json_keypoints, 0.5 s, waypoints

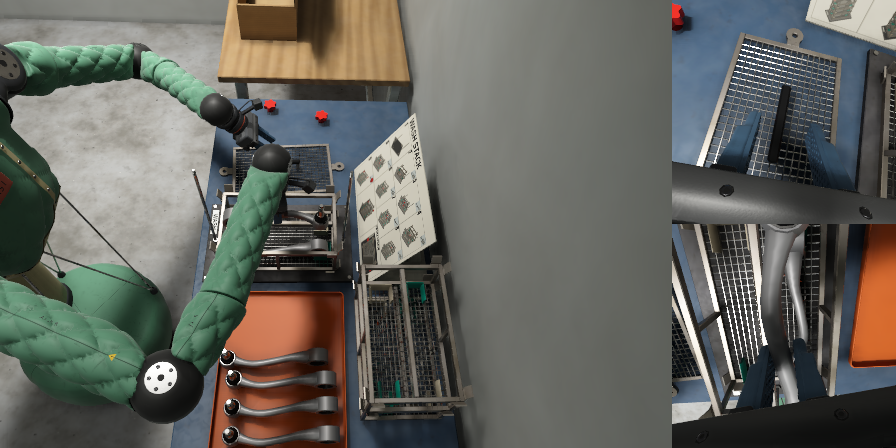R 740 -19 189, 0 -1 -100, 11 -99 1, 19. L 722 279 119, 67 1 -75, 2 -100 0, 45. Base. Camera 784 -694 1221, 9 53 -85, 100 -8 5
{"right": {"points": [739.8, -18.4, 308.6, 737.4, 0.0, 188.4, 741.9, -38.7, 188.7]}, "left": {"points": [642.0, 277.7, 208.5, 722.7, 246.9, 119.1, 721.2, 311.4, 118.8]}, "base": [0.0, 0.0, 0.000]}

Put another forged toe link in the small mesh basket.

{"right": {"points": [741.0, 59.6, 300.5, 740.2, 69.0, 180.5, 742.5, 49.1, 180.5]}, "left": {"points": [641.9, 278.0, 208.7, 722.6, 247.0, 119.4, 721.1, 311.5, 119.0]}, "base": [0.0, -0.1, 0.000]}
